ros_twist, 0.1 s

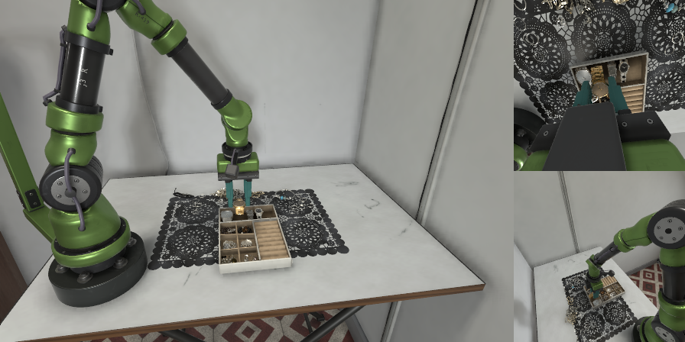R 302 -110 787, 4 5 -100, 70 -71 0, 32. Camera -150 -517 1156, 72 55 -43, 61 -79 -1

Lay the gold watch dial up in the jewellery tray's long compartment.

twist: {linear: {x: -0.002, y: -0.006, z: -0.044}, angular: {x: -0.11, y: -0.05, z: 0.02}}
gripper: {position: 0.027}
